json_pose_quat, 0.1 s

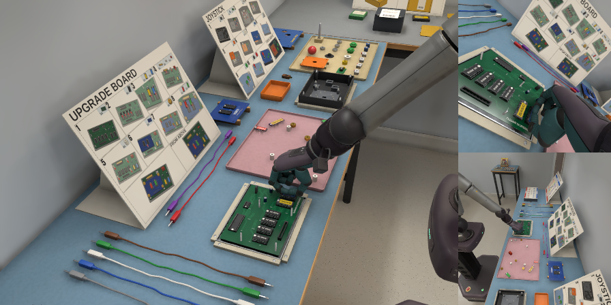R 470 85 18, 0 -1 -100, 100 -4 0, 0, tips 18 40 106, 20 51 107, 6 44 71, -10 40 63, -21 39 57. Base. Camera 276 859 693, 33 -75 -57, -92 -39 -3
{"arm": {"position": [0.470, 0.085, 0.018], "rotation": [0.001, 0.720, 0.694, -0.003], "gripper": 0.000, "thumb": [0.018, 0.040, 0.106], "index": [0.020, 0.051, 0.107], "middle": [0.006, 0.044, 0.071], "ring": [-0.010, 0.040, 0.063], "little": [-0.021, 0.039, 0.057]}, "base": [0.000, 0.000, 0.000]}

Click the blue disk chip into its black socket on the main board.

{"arm": {"position": [0.470, 0.088, 0.017], "thumb": [0.018, 0.042, 0.105], "index": [0.020, 0.047, 0.105], "middle": [0.006, 0.044, 0.069], "ring": [-0.010, 0.041, 0.061], "little": [-0.021, 0.040, 0.055]}}
